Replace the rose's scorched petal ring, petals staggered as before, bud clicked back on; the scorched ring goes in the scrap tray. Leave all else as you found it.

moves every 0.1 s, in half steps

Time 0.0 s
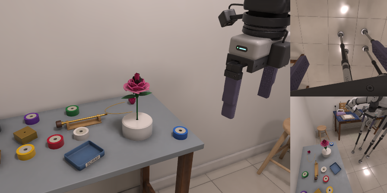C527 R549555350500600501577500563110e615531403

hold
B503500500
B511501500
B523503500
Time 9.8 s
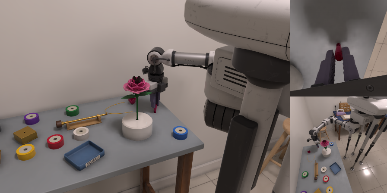C527 R514637494500600500570500571014e598577461

hold
R499510498500500500515
R499506498
R500502500
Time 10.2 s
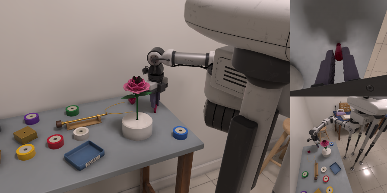C527 R514637494500600501571500571014e598576461

hold
hold
hold
hold
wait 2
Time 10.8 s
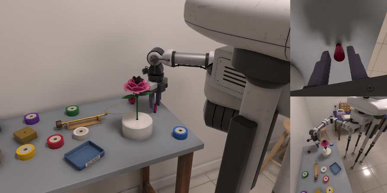C527 R514637494500600500570500571029e598577461

R500484500
R499464498500500500517
R497438493
R498420488
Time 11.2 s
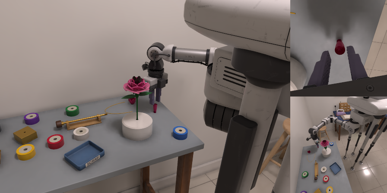C527 R513630494500600501570500571029e598573461

R494408479
R491404471
R487404466
R487406464
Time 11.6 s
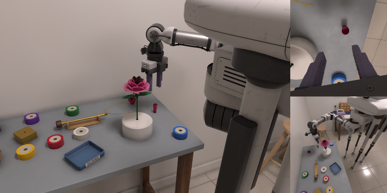C527 R512609488500600501570500571046e598562460

R486408463
R483410460
R479412455498498501500
R475414450
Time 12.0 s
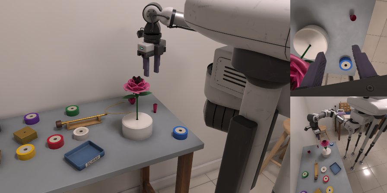C527 R508590479500600501570500571046e595552459

R470422443
R466434438
R461456431
R459480430
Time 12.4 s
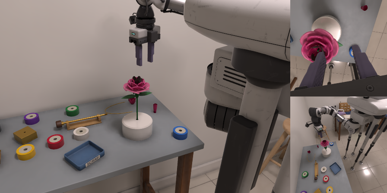C527 R501576465500600500570500572046e588543459

R466502444
R475512462
R486512480
R492508490
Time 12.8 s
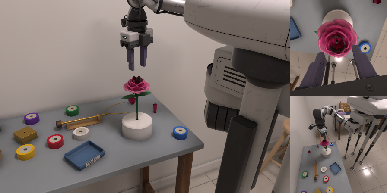C527 R495577456500600500570500572046e583541460

R498504494
R499502498
hold
hold
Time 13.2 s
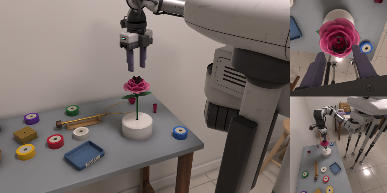C527 R495578455500600500570500572046e583541460

R500512500500500500497
R500524500500500500496
R500534500e503512503
R500538500e503512503
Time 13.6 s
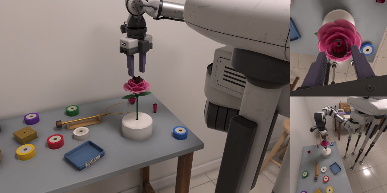C527 R495583455500600500570500572042e584543460

R499534498e503510503
R500526500
R500514500500498500500
hold
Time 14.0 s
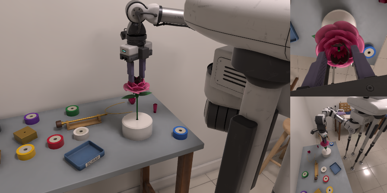C527 R495588455500600500569500572042e584545461

hold
R500500500500500500497
R500500500500500500496
hold
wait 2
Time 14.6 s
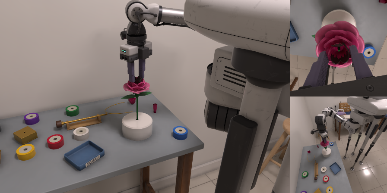C527 R495588455500600500569500572038e584545461

R500500500500500500497
hold
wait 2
R500500500500500500497
R500500500500500500496
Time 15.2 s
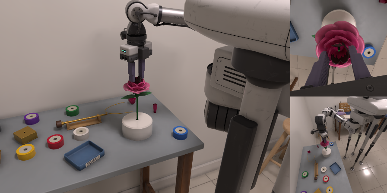C527 R495588455500600500569500572035e584545461

hold
hold
R500490500
R500478500
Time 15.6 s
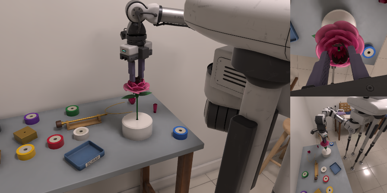C527 R495587455500600500569500572032e584545461

R500466500
R500458500
R500454500
R500458500
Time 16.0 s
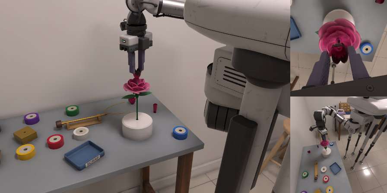C527 R495579455500600500569500572032e583541460

R500474500
hold
hold
R501500502
R497498499500502500500
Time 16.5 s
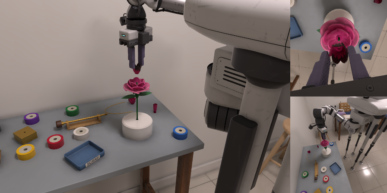C527 R495575455500600500569500572032e583540459

R488492492500504500500
R475486479500506500500
R454492464500510500500e456470497
R436504449500514500500e435484509
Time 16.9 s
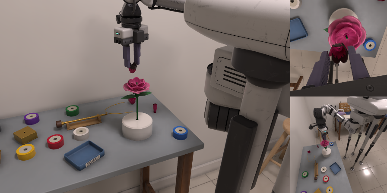C527 R489573451500600500572500569032e577536459

R429528441500516500500e422508521
R430548443500516500500e423516522
R435564447500516500500e422534525
R441570450500516500500e427536521
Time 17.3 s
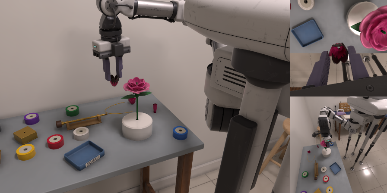C527 R475582439500600500580500560032e560539464

R445578455500516500500
R448580458501516502500
R450584459501516502500
R454586462501518502500
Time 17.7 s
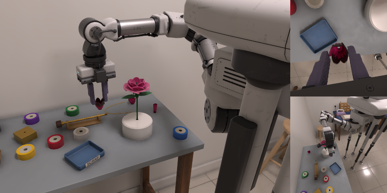C527 R463600429500600500587500549032e546544466

R456588463500518500500
R459590464500516500500
R460588468501514502500
R466580472501514502500
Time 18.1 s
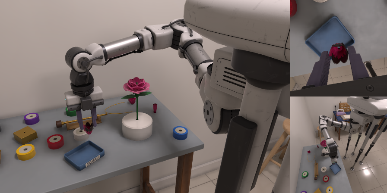C527 R454619422501600500592499538032e533551466

R475562479501512502500
R482544485499508503500
R491522493
R497506497500502500500
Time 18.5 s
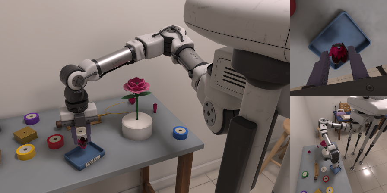C527 R450629418500600500595500532032e526556465

hold
hold
R503510501
R502524499
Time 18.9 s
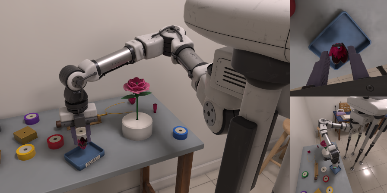C527 R450630418500600500595500532032e526556465

R500532500
R498534501
R500530500
R500520500500500500514
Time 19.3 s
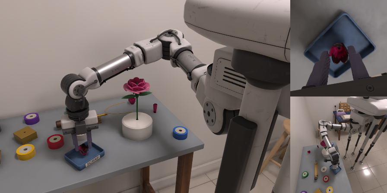C527 R450637418500600500595500532032e525559466

R500510500
hold
hold
hold
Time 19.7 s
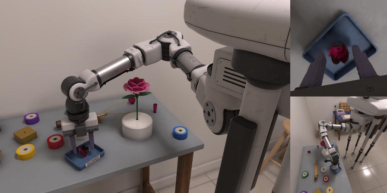C527 R450638418500600500595500532046e525560466

hold
R501482502500502500504
R502464510500504500500
R504454539500508500500
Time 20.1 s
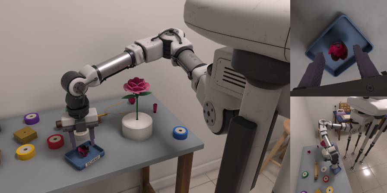C527 R450633420500600500595500530050e526558466

R506452568500510500500
R511458592500512500500
R515466601500512500500
R520472604500512500500
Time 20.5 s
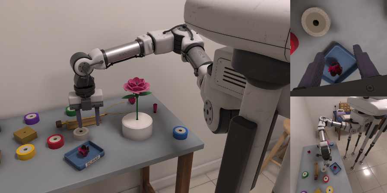C527 R453624440500600500598500521050e537554468

R523476602500512500500
R528480603500512500500
R532482603500512500500
R538486601500512500500
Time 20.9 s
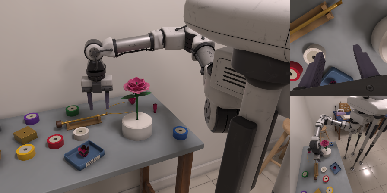C527 R459620462500600499599500512050e548554469

R542490600502512499500
R545496598502512499500
R550500594500514500500
R556506592500514500500
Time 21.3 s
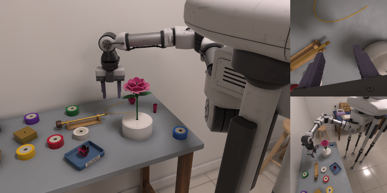C527 R469619483500600499600500503050e558555470

R558514592502512499500
R557522590502512499500
R556526588500512500500
R554532582500512500500
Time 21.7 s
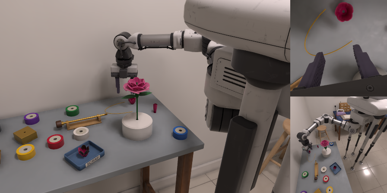C527 R481624502500600499600500494050e565559470

R548536576502512499500
R533530560502508499500
R522522541502506499500
R512512521
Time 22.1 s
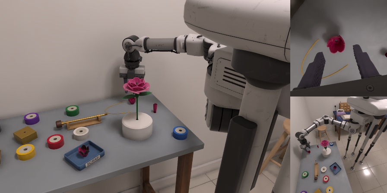C527 R488630514500600500599500488050e567563470

hold
R500500500500500500500
hold
R497502499500500500497
R493508498500500500496
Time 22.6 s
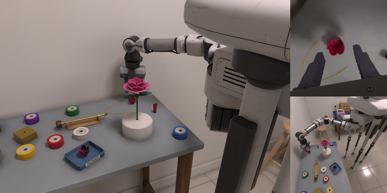C527 R488630514500600500599500488050e567563470

R490518497500498500500
R491528499
R494532500500498500497
R498528501
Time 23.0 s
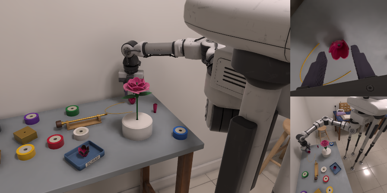C527 R486636514500600500599500489043e566566471

R500522500
hold
R500504500
hold
R500500500500500500497
R500500500500500500496
hold
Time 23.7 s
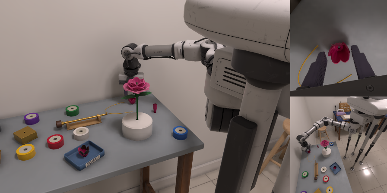C527 R486638514500600500599500489043e565568471

hold
hold
R500500500500500500497
hold
